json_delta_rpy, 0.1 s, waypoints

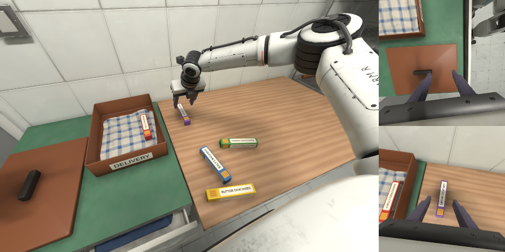R 669 -248 102, 47 -4 -88, -8 -100 0, 71. L 440 338 182, 0 0 -100, -100 0 0, 66. Base. Head -25 44. Camera 144 -35 497, 65 -30 -69, -42 -91 0

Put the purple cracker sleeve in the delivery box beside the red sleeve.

{"right": {"position": {"x": 9.1, "y": -4.2, "z": -20.0}, "rotation": {"roll": 0.0, "pitch": 0.1, "yaw": 0.3}, "grip": 0.50}, "left": {"position": {"x": 0.2, "y": 0.0, "z": 0.8}}, "base": {"forward": 0.3, "left": 0.0, "turn_left": 0.0}, "head": {"pan": 0.3, "tilt": 0.0}}
